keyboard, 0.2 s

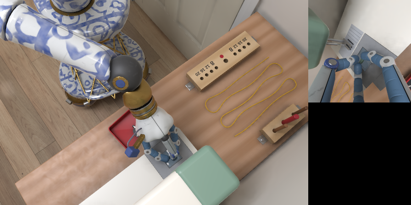R 44 651 77, 41 73 -55, -44 68 58, 10, tips 0 -10 145, 15 3 146, -14 3 146. Base. Camera 747, 0 95 31, 100 0 0

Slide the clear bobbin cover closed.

> s1 z7 thumb 0 -7 1 index 8 4 2 middle -7 3 1
